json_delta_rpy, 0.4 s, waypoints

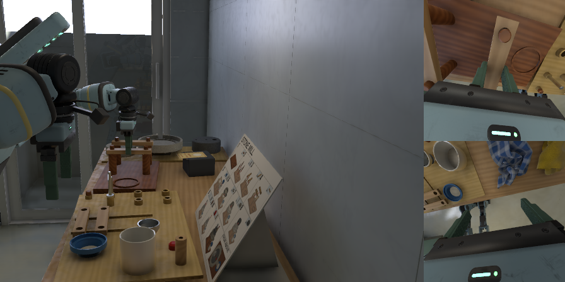R 371 -317 1078, -1 -1 -100, 1 -100 1, 110. L 444 488 918, 0 0 -100, -4 -100 0, 31. Base. Camera 562 -1108 1358, 12 96 -24, 99 -12 3

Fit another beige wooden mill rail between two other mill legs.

{"right": {"position": {"x": 0.2, "y": 0.9, "z": 0.4}, "rotation": {"roll": 0.4, "pitch": -0.5, "yaw": -0.4}}, "left": {"position": {"x": 0.1, "y": 0.0, "z": -0.1}, "rotation": {"roll": -0.5, "pitch": 0.0, "yaw": 0.0}, "grip": 0.40}, "base": {"forward": 0.0, "left": 0.1, "turn_left": 0.0}}
